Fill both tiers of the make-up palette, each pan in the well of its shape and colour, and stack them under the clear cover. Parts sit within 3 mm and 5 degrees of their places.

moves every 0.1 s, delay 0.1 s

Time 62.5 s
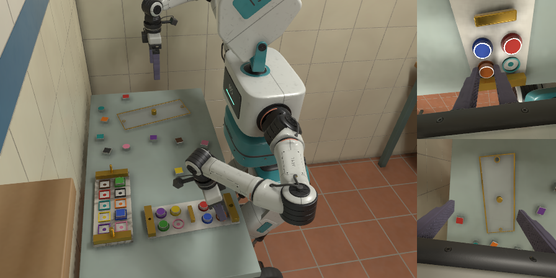C540 R459705602500600500522500402128e517634650 L526748449530595508477499597029e565674399

hold
hold
L500500500500500500510
L500500500500500500509
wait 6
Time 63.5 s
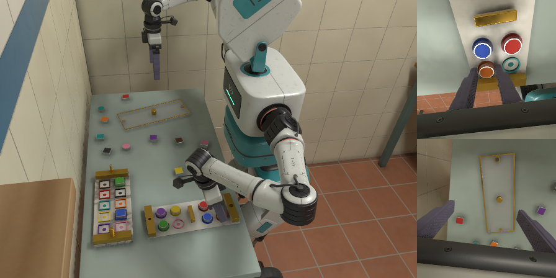C540 R459705602500600500522500402128e517634650 L526748449530595508477500597038e565674399

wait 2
L500492501
L499483504
L497477517500501501500
L495475533500502501506
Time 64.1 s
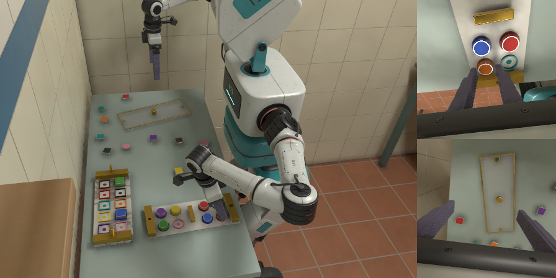C540 R459705602500600500522500402128e517634650 L526744451530595508477499597038e563672400

L493481544499503502500e461472510
L492489550499503502500e453469515
L492494553500503502500
L491497554501504502500
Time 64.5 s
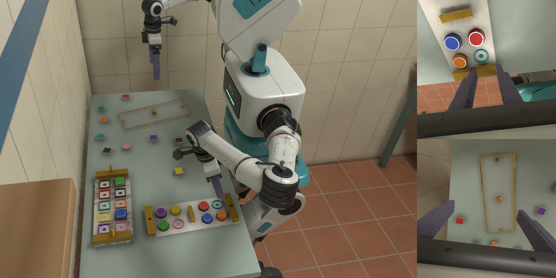C540 R459705602500600500522500402128e517634650 L523736471527596505481501598044e543659407

L491498554501504503500
L491499554501504503500e451480539
L491500554501504503500e454482544
L490501554501504504500e457486548
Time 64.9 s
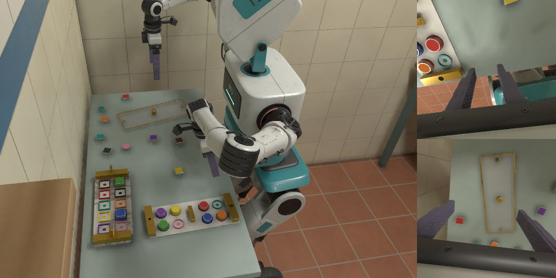C540 R459705602500600500522500402128e517635650 L520736494524597502488501599044e521650425

L490502554501505504500e461490552
L490503554501506504500e467491553
L489504554501507505500e472494555
L489505553501508506500
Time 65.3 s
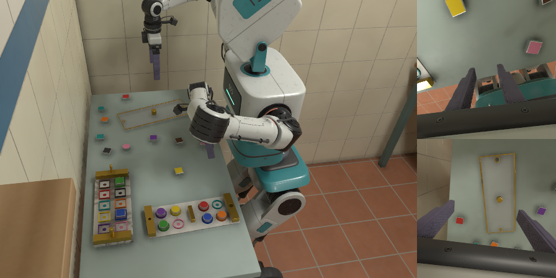C540 R459705602500600500522500402128e517634650 L517736517519598500496501600044e506646449

L489508550501510508500
L490510545501512509500
L492510531502512509500
L494509516502510508500
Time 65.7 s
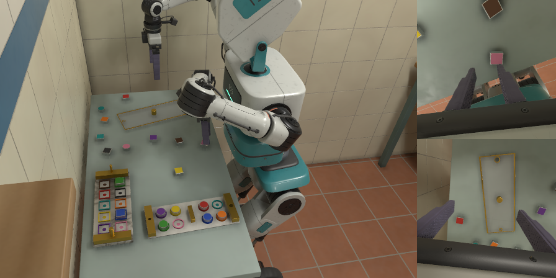C540 R459705602500600500522500402128e517634650 L514740537507600498512501599044e501645470

L496507505502507506500
L498506502501504503500
L498504501501502501500
L499501500
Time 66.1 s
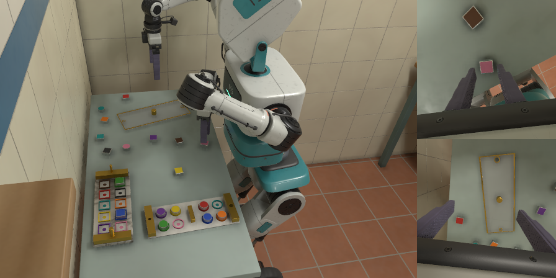C540 R459705602500600500522500402128e517634650 L512743540500600500522500598044e501645472

hold
hold
L501509500500501501500
L501518500
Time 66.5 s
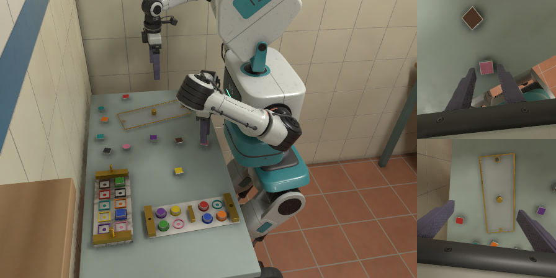C540 R459705602500600500522500402128e517634650 L512743540500600500522500598044e501645473

L501518500500501500500
L500512500
L500506500
L500502500
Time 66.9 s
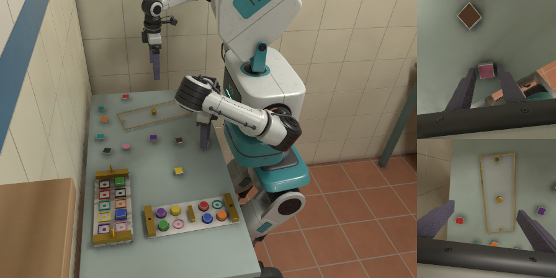C540 R459705602500600500522500402128e517634650 L512750540500600500523500597044e500648475

hold
L500500500500500500476
hold
L500501500
hold
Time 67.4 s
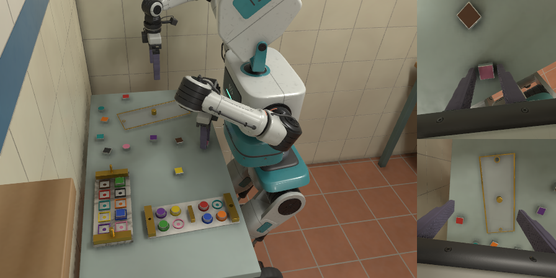C540 R459705602500600500522500402128e517634650 L512750540500600500523500597040e499648475

hold
hold
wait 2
L498494497500501500500
L495487492500502500500
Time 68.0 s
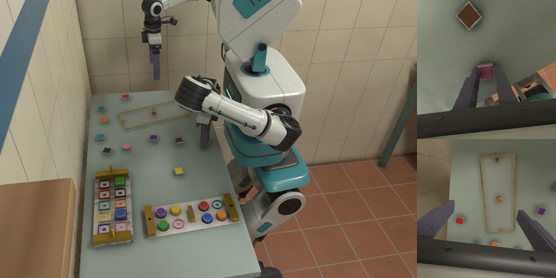C540 R459705602500600500522500402128e517634650 L512750540500600500524500597029e500648474

L488485480500506500500
L480487467500511500500
L475491458499513500500
L474494455499513500500
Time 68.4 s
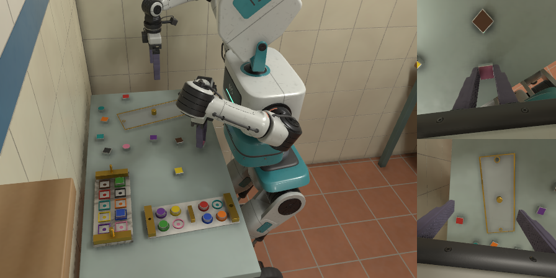C540 R459705602500600500522500402128e517634650 L506744529500600501535499594029e502647457

L473495455499514500500
L473496454499514500500
L473496455500514500500
L473497455500514500500
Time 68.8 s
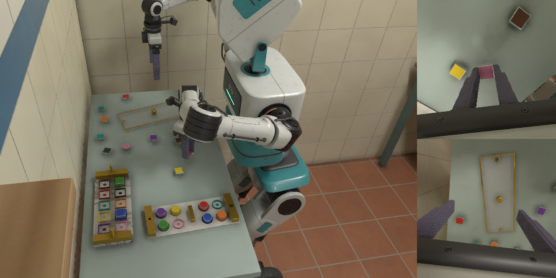C540 R459705602500600500522500402128e517634650 L493742510500600500553500585029e509652437

L473497455499515501500e520507470
L473497455499515501500e519506475
L473497455499514500500
L473498455499514500500
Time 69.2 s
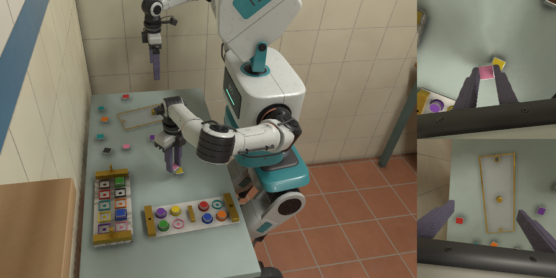C540 R459705602500600500522500402128e517634650 L481741490500600501570500571029e517656425

L473498455500514500500
L473498455500514501500
L473498455499515501500
L473498455499515501500
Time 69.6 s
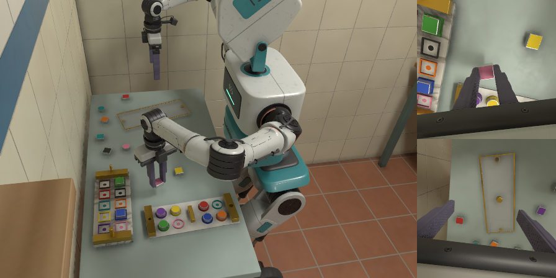C540 R459705602500600500522500402128e517634650 L469740470500600501584499555029e523661418

L473498455499514500500
L474498455499514500500
L474500457500514501500e497504501
L474500458500514501500
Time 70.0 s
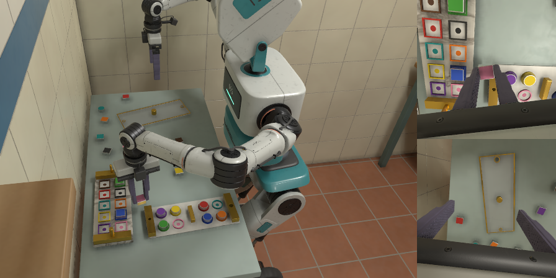C540 R459705602500600500522500402128e517635650 L457739451501600501593499536029e523664417

L477501463499512501500
L482504470499510500500
L489506481499506500500
L495506491499503501500
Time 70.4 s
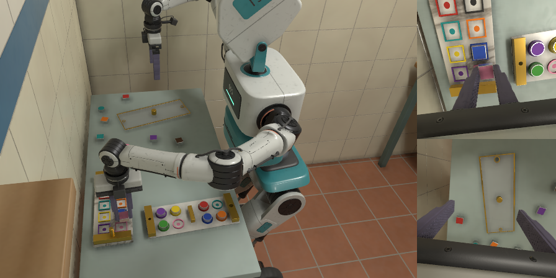C540 R459705602500600500522500402128e517635650 L447740436501600501598499520029e519667419

L498504497
hold
hold
hold
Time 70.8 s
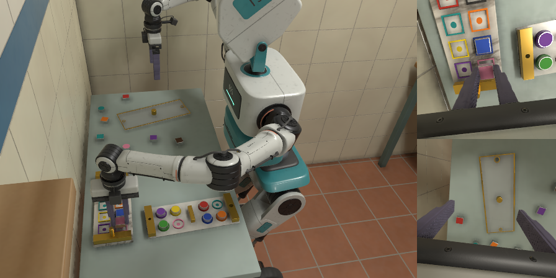C540 R459705602500600500522500402128e517635650 L446742435500600500598500518029e520667419

L500504501
L500508501501500499500
L500510500
L500508500
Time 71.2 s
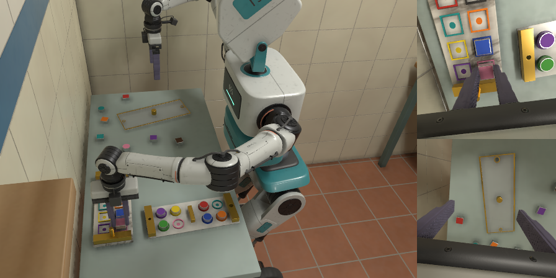C540 R459705602500600500522500402128e517635650 L446745435501600501598499518029e519669419

L500506500
L500505500
hold
L500501500
